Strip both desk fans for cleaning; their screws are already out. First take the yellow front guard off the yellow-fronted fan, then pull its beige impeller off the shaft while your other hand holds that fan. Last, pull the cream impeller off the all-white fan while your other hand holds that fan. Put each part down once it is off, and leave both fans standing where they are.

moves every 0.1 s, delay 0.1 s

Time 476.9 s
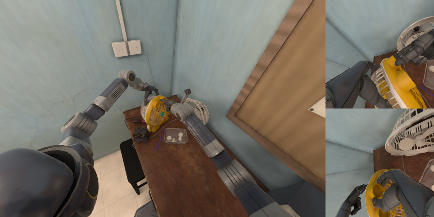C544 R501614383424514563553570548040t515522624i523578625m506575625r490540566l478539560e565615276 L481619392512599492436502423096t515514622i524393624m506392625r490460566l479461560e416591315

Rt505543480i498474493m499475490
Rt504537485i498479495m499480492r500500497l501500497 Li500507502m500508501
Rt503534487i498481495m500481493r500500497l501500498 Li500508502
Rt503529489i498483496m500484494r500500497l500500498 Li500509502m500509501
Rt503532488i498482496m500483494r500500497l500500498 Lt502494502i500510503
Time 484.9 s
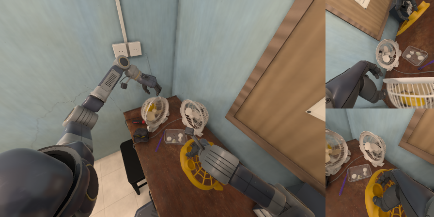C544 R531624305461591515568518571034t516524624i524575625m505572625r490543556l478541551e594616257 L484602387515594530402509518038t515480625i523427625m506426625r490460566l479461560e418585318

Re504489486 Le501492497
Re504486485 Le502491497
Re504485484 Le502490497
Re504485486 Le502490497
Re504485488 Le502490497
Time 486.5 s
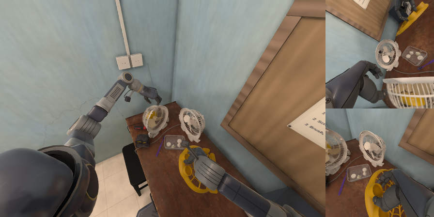C544 R532644305462591514568517571034t516524624i524575625m505572625r490543556l478541551e598619243 L484621388515594531402509520038t515480625i523427625m506426625r490460566l479461560e419594314

R529525493494501485500e511490500 L502497497506514501500
R532529491494501485500e513489498 L502496496507515501500
R533531490495501486500e512491495 L501496496507515501500
R532533490496501487500e511492493 L500497497507515501500
R528535491496501489500e508494494 L500497497507515501500
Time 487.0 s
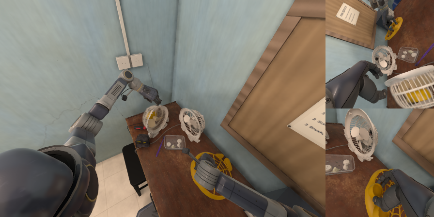C544 R550660301489599504573505568034t516524624i524575625m505572625r490543556l478541551e604615242 L485620387524590537412503548038t515480625i523427625m506426625r490460566l479461560e420592316

R518538493497501493500e503499496 L501497497506512501500
R509538496e498503497 L501498498504509501500
R502530498e496505499 L500499498502505501500
R500521499
R500515499
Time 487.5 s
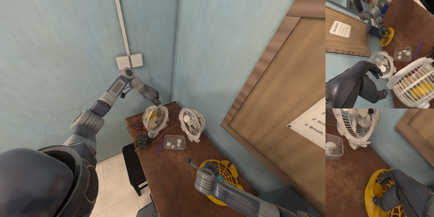C544 R559680298500600500574500567034t516524624i524575625m505572625r490543556l478541551e605614239 L485619386530587540424497564038t515480625i523427625m506426625r490460566l479461560e422590318

R500512499
R500507499 L500499499
R500502499
hold
hold
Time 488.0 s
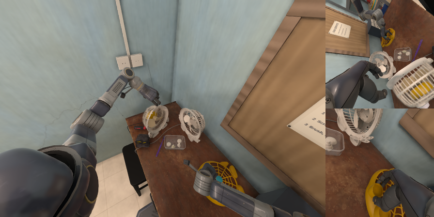C544 R559685299500600500574500567034t516524624i524575625m505572625r490543556l478541551e604616239 L485619386530587540424497564038t515480625i523427625m506426625r490460566l479461560e422590318

Rt501523493i498487498m501489497
Rt500501500i500499500m500499500
Rt500499500i500502500m500501500
Rt500498500i500503500m499502500
Rt500498500i500504500m500504500
Rt500490500i500507500m500509501r500499502l500499502
Ri500505500m501510501r500497503l501497503
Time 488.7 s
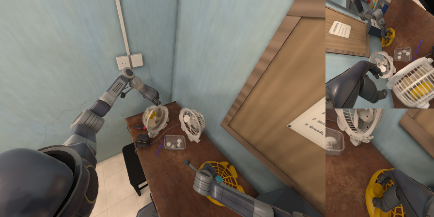C544 R559685298500600500574500567041t515521624i523579625m505574624r490543556l478541551e604616239 L485619386530587540424497564038t515480625i523427625m506426625r490460566l479461560e422590318

Rt500494500i500501500m501511501r500499505l500498505
R500501499i500497500m501510501r500499503l500499503
Rm501508501r500501504l500500502
R501494499m501508502r500500504l501500502
R501481499t500501500
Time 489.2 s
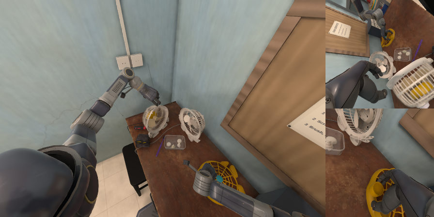C544 R559685298500600500574500567055t515512624i524582625m506581624r490541561l478539556e603616239 L485619386530587540424497564038t515480625i523427625m506426625r490460566l479461560e422590319

R500472500m500498500l501500502
R500472499m500493499r500500502l500500502
R500480498m500493499e504495503
R500490499r500499501
hold
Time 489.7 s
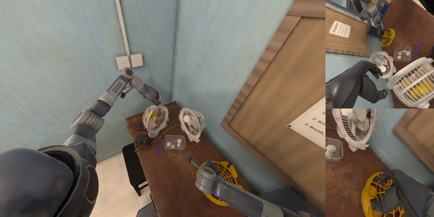C544 R559674298500600500574500567054t515513624i524580625m507583625r490541565l479539559e606614239 L485619386530587540424497564038t515480625i523427625m506426625r490460566l479461560e422590318

hold
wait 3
R500500498
hold
hold
hold
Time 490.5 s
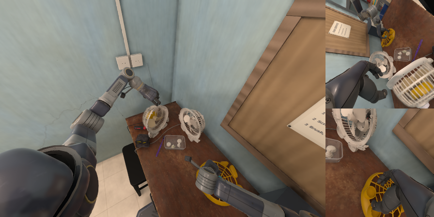C544 R559673298500600500574500567052t515513624i524580625m507581625r490540566l478539559e606613239 L485619386530587540424497564038t515480625i523427625m506426625r490460566l479461560e422590318

Rt500499500i500501500m499499500
Rt500494501i499508501m499489497
Rt500485501i496517501m498474482
Rt500479500i494521499m499468463
Rt500481498i493516497m501476460
Rm501489473
Rm501497489
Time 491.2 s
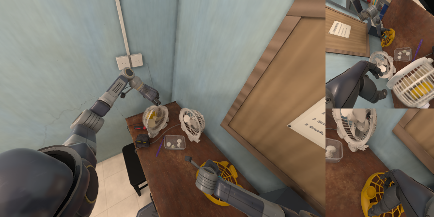C544 R559673298500600500574500567068t515492624i518603625m505546589r490540566l478539559e606613239 L485619386530587540424497564038t515480625i523427625m506426625r490460566l479461560e422590318

Rm500499494
Rm500500496
R499492499t500508501i500492501
R498479501500501501500t500512501i500488501
R494476508502502505500t500514501i500489500
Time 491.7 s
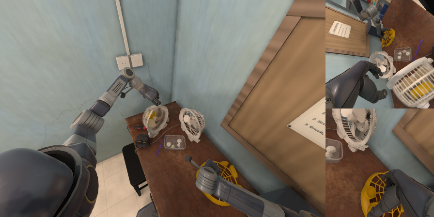C544 R559673298500600500574500567070t515488623i515603625m506543575r490540566l478539559e606613239 L485619386530587540424497564038t515480625i523427625m506426625r490460566l479461560e422590318

R488485517504504510500t500513500
R484493523505506513500t500513500i500492499
R482496525505507515500t500513500i500489500e488510503
R482496526505507515500t500512500i500488500e488509504
R482496526506507515500t500506500e487510503
